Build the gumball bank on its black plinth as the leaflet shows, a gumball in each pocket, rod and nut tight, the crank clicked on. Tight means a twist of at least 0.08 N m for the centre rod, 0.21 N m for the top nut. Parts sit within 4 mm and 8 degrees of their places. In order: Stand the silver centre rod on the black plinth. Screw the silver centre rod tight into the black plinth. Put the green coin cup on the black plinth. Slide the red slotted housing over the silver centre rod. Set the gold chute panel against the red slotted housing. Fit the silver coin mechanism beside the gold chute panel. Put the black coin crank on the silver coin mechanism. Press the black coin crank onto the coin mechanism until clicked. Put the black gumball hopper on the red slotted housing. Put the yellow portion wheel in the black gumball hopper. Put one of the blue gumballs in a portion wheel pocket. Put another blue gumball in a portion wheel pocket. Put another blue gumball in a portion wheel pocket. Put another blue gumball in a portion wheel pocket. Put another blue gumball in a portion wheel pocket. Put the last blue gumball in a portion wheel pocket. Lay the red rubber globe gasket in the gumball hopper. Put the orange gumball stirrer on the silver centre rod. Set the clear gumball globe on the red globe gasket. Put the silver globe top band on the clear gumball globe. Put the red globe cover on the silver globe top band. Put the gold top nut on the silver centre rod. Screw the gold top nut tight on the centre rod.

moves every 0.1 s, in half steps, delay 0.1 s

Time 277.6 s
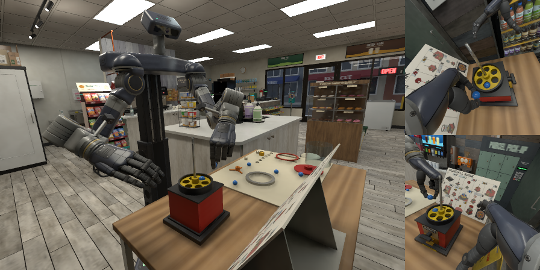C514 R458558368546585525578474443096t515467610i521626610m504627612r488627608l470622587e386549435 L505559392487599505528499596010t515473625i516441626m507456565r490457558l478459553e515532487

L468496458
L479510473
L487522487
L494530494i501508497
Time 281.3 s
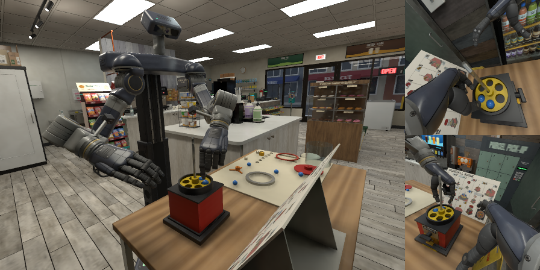C514 R458558368546585525578474443096t515467610i521626610m504627612r488627608l470622587e386549435 L500559383487599504527500596017t515476625i515431626m506457574r490460566l479461560e512526481

hold
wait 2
L501498504
L503498506
hold
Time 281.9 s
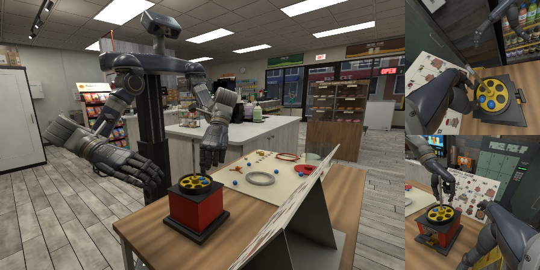C514 R458558368546585525578474443096t515467610i521626610m504627612r488627608l470622587e386549435 L500559383487599504527500596016t515475625i515431626m506457574r490460566l479461560e512526481

L500498506
hold
hold
L520504517500496500500t500503500i500498500
L545508532500490500500i500497500
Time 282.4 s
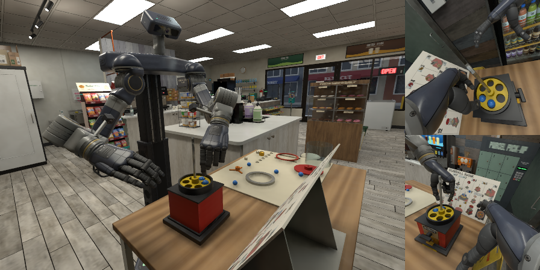C514 R458558368546585525578474443096t515467610i521626610m504627612r488627608l470622587e386549435 L501559384487599504527500596016t515475625i515431626m506457574r490460566l479461560e513528482

L567514546500482500500
L578518555500478500500
L584520558500476500500
L584518558500476500500
